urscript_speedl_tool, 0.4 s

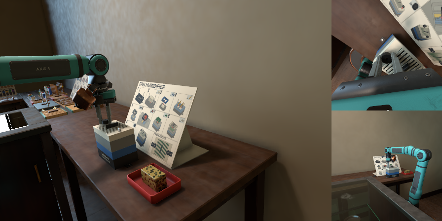R -277 257 852, 0 100 0, 100 0 4, 26. Camera 407, -3 27 96, 100 10 0

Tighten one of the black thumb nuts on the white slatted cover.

speedl(in_tool([-0.001, -0.001, 0.000, 0.00, 0.00, 0.32]), a=5)
rq_move(255)
